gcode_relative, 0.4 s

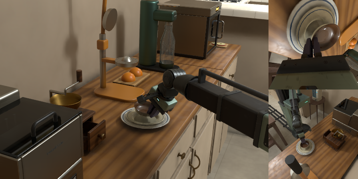R 673 -386 55, 46 -18 -87, 81 -30 50, 7. Camera 248 730 627, 38 -84 -38, -91 -42 2

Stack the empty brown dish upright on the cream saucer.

G91 G1 X0.3 Y-0.1 Z-2.5 A0.4 B1.3 C0.0 S5.4
